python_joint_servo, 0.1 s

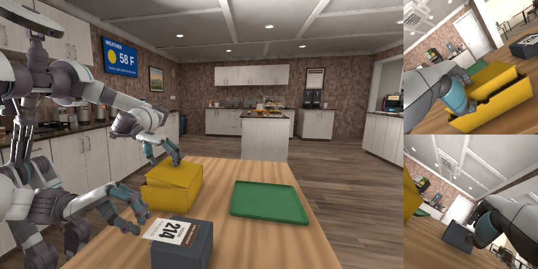R joints 73 64 -90 112 -53 -60 123, 745 -296 81, 85 2 -52, 52 0 85, 27, tips 21 34 153, 29 82 154, 6 82 154. L joints 83 39 -84 126 7 -89 86, 660 29 105, 37 1 -93, -93 -3 -37, 53, tips 21 -34 150, 30 -106 154, 5 -109 154. Torso joints 491. Base. Camera 1016 -677 379, -27 95 -19, 96 27 0
right.servo_j([1.281, 1.113, -1.575, 1.948, -0.918, -1.049, 2.145])
right.gripper.move(0.027)
right.move_thumb(0.021, 0.034, 0.153)
right.move_index(0.029, 0.082, 0.154)
right.move_middle(0.006, 0.082, 0.154)
left.servo_j([1.443, 0.674, -1.464, 2.190, 0.116, -1.548, 1.500])
left.gripper.move(0.053)
left.move_thumb(0.021, -0.034, 0.150)
left.move_index(0.030, -0.106, 0.154)
left.move_middle(0.005, -0.109, 0.154)
torso.move(0.491)
base.move(0.000, 0.000, 0.000)

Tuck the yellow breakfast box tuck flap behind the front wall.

right.servo_j([1.288, 1.112, -1.571, 1.946, -0.908, -1.047, 2.137])
right.gripper.move(0.009)
right.move_thumb(0.022, 0.043, 0.150)
right.move_index(0.029, 0.075, 0.152)
right.move_middle(0.006, 0.079, 0.153)
left.servo_j([1.423, 0.671, -1.484, 2.166, 0.097, -1.529, 1.510])
left.gripper.move(0.094)
left.move_thumb(0.022, 0.012, 0.150)
left.move_index(0.030, -0.105, 0.154)
left.move_middle(0.005, -0.103, 0.155)
torso.move(0.488)
